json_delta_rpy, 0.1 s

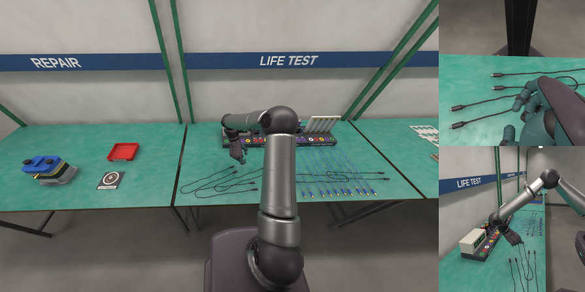R 528 -15 123, 13 -57 -81, -92 24 -32, 11, tips 17 28 106, 18 65 107, 6 43 74, -10 40 66, -21 39 60. Base. Camera 22 152 785, 67 -2 -74, -3 -100 0

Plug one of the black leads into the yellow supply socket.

{"arm": {"position": {"x": 1.9, "y": 16.1, "z": -12.8}, "rotation": {"roll": 0.3, "pitch": 3.1, "yaw": 6.3}}}
